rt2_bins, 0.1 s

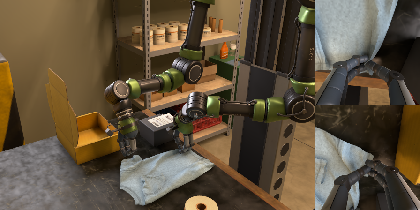R 496 -158 897, 0 -7 -100, -1 -100 7, 0, tips 0 -2 143, 12 3 146, -12 3 147. L 287 -84 866, -1 0 -100, 0 -100 0, 0, tips 0 5 142, 12 -6 144, -12 -6 144. Base. Camera 1047 750 1612, -54 -71 -44, -80 61 0

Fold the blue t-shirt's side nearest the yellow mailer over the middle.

0 128 129 128 128 128 128 252 128 124 128 128 132 128 128 132 128 128 128 128 128 128 128 255 128 128 128 128 128 128 128 128 128 128 128 128
